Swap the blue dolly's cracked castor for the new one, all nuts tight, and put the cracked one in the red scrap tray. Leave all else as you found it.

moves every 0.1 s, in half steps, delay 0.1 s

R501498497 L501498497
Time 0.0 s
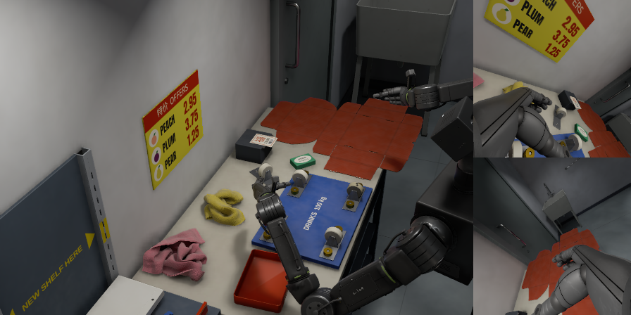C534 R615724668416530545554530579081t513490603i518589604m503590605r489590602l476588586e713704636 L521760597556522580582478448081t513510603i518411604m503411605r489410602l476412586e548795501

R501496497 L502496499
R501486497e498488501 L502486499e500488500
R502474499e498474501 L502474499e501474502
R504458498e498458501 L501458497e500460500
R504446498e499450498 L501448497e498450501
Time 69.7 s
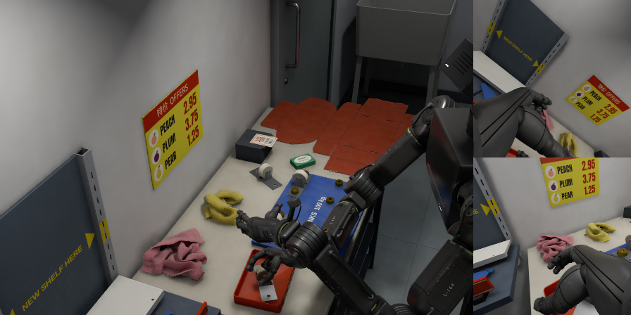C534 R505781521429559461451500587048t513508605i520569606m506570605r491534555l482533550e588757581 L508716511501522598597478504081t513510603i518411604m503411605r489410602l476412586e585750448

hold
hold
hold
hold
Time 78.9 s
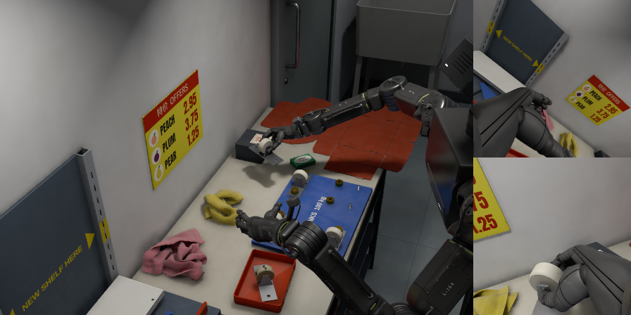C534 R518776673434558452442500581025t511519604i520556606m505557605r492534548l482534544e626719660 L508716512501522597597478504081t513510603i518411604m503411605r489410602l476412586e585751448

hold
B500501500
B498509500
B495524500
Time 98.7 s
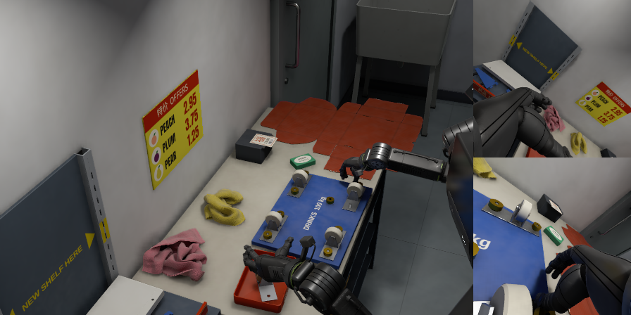C534 R591800653492599511446487583039t515513604i520564606m505564605r492534549l481534544e675758595 L512716481501522597597478504081t513510603i518411604m503411605r489410602l476412586e589750417

R535500510r500500505l500500502
R537500492t495493500l500500501
R535500474t496491500r500500504l500500501
R526500463t498489500l501499502
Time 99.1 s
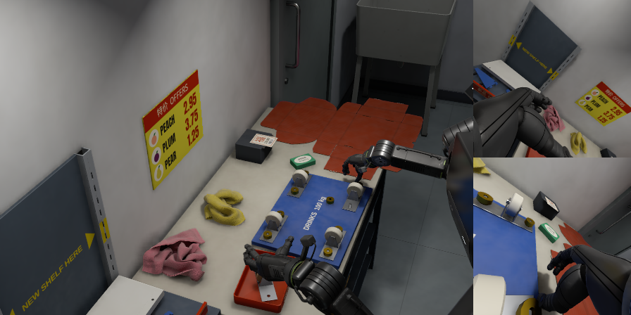C534 R597800654492599511446486583041t509514604i520567606m505567605r492534554l482533547e680757594 L512716482501523597597478504081t513510603i518411604m503411605r489410602l476412586e589751418

R510500459t501490500l501499502
R494500463t503493500l500500501
R478500476t504497500l500500501
R471498489t503504501e479508510
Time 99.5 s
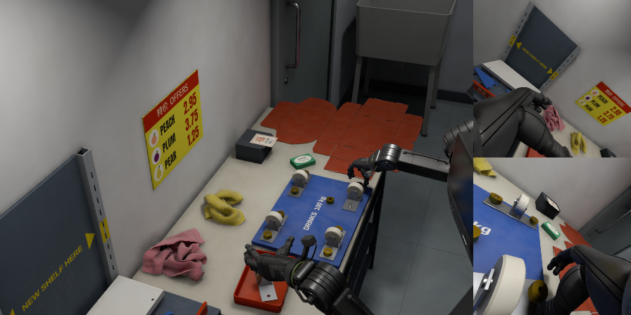C534 R597800648492599511446486583051t510504604i520567606m505567605r492534555l482533549e681759590 L512716481501522597597478504081t513510603i518411604m503411605r489410602l476412586e589750418

R467498507t502507501
R472498521t501508500
R480498534t501509500
R494500540t499511500
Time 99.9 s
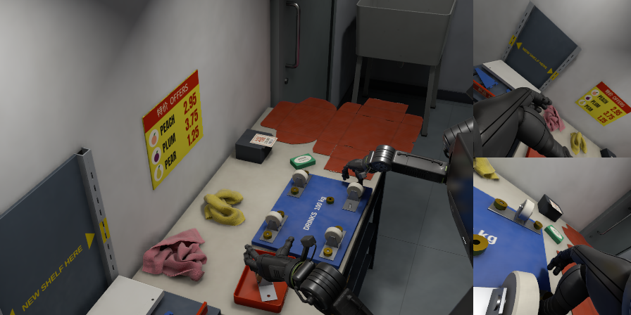C534 R591800650492599511446486583049t516506605i520567606m505567605r492534555l482532549e676759593 L512716481501522597597478504081t513510603i518411604m503411605r489410602l476412586e589751418

R512500538t496510500
R527500527t495506499
R535498510t495503499
R537498492t496499500
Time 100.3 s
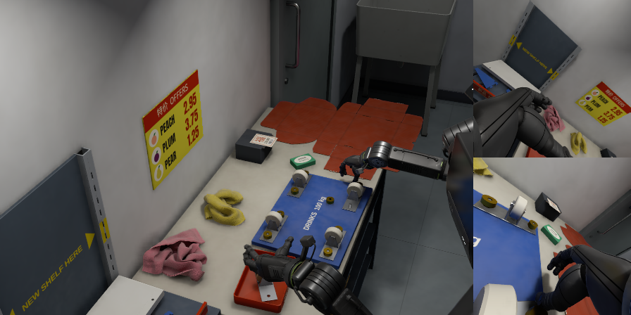C534 R593800655492599511446486583038t513517604i520567606m505567605r492534555l482532549e677757595 L512716481501522597597478504081t513510603i518411604m503411605r489410602l476412586e589751418

R531498475t499496500
R524500466t501494501
R508500463t502491501
R494500463t504491501
